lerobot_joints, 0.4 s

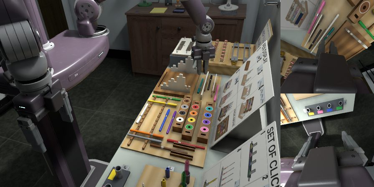R joints 39 -2 21 131 0 29 -39, 251 -341 1095, 0 0 -100, 0 -100 0, 94. L joints 20 56 18 73 1 32 -87, 507 352 912, 2 -1 -100, -91 -42 -2, 18. Torso joints 818. Base. Camera 612 -634 1459, -33 76 -56, 93 35 -8
{"right_j1.pos": 39.0, "right_j2.pos": -1.7, "right_j3.pos": 21.2, "right_j4.pos": 131.3, "right_j5.pos": 0.1, "right_j6.pos": 29.1, "right_j7.pos": -39.1, "right_grip.pos": 100, "left_j1.pos": 20.4, "left_j2.pos": 55.7, "left_j3.pos": 17.6, "left_j4.pos": 73.3, "left_j5.pos": 1.3, "left_j6.pos": 32.3, "left_j7.pos": -86.8, "left_grip.pos": 20, "t1.pos": 817.9, "forward.pos": 0.0, "left.pos": 0.0, "turn_left.pos": 0.0}

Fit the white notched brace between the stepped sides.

{"right_j1.pos": 39.0, "right_j2.pos": -1.7, "right_j3.pos": 21.2, "right_j4.pos": 131.3, "right_j5.pos": 0.0, "right_j6.pos": 29.1, "right_j7.pos": -39.0, "right_grip.pos": 100, "left_j1.pos": 23.8, "left_j2.pos": 70.3, "left_j3.pos": 12.9, "left_j4.pos": 58.6, "left_j5.pos": -0.1, "left_j6.pos": 38.1, "left_j7.pos": -114.0, "left_grip.pos": 20, "t1.pos": 817.9, "forward.pos": -0.1, "left.pos": 0.2, "turn_left.pos": 0.0}
